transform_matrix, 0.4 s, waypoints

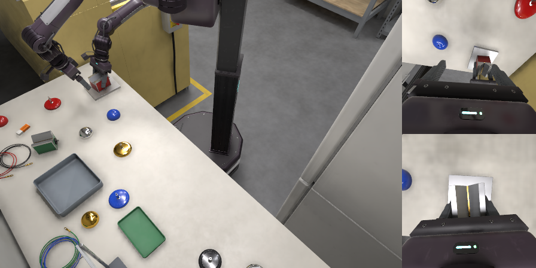R 535 136 44, 19 37 -91, 89 -46 0, 60. L 524 270 174, -14 -27 -95, 89 -46 0, 110. Base. Camera -206 1061 1028, 13 -59 -80, -97 -22 1
right matrix: 0.422 0.886 0.194 0.535 0.804 -0.464 0.371 0.136 0.419 0.000 -0.908 0.044; gripper: 0.060
left matrix: 0.441 0.886 -0.140 0.524 0.846 -0.463 -0.265 0.270 -0.300 -0.001 -0.954 0.174; gripper: 0.110
base: 0.000 0.000 0.000

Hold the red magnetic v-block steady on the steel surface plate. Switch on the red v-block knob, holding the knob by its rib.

right matrix: 0.423 0.885 0.193 0.534 0.805 -0.465 0.367 0.134 0.415 0.000 -0.910 0.044; gripper: 0.076
left matrix: 0.441 0.886 -0.141 0.525 0.846 -0.463 -0.266 0.271 -0.301 -0.002 -0.954 0.174
base: 0.000 0.000 0.001
